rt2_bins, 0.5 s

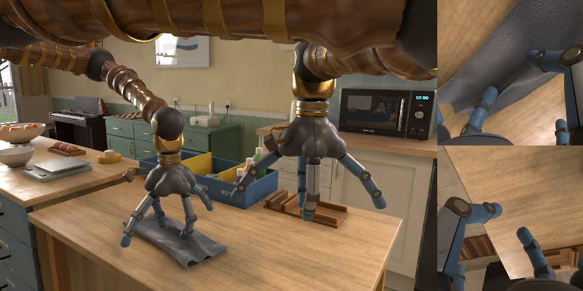R 499 -453 178, 0 0 -100, 86 51 0, 40, tips 0 -30 179, 138 0 162, 0 29 179, -139 0 161. L 468 -102 32, 0 -1 -100, 11 99 -1, 69, tips 0 45 179, 139 0 161, 0 -44 179, -139 0 161. Base. Camera -70 -678 437, 77 60 -23, 61 -79 0

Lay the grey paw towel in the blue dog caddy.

0 128 128 128 128 128 128 203 128 128 128 128 128 128 128 128 128 128 128 128 128 128 119 128 128 128 164 128 128 128 128 128 128 128 128 128 128 128 128 128 128 128
